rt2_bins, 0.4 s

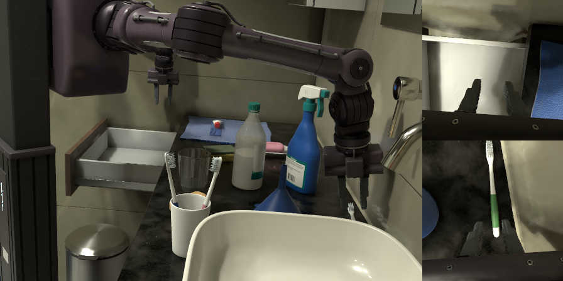R 337 -689 216, 19 -8 -98, 65 -73 18, 28. L 475 251 218, 9 10 -99, 76 -65 0, 35. Base. Camera -473 -1199 604, 61 74 -29, 78 -62 7

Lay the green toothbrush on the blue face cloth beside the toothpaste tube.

0 128 129 126 128 128 128 189 128 128 128 128 128 128 174 128 128 128
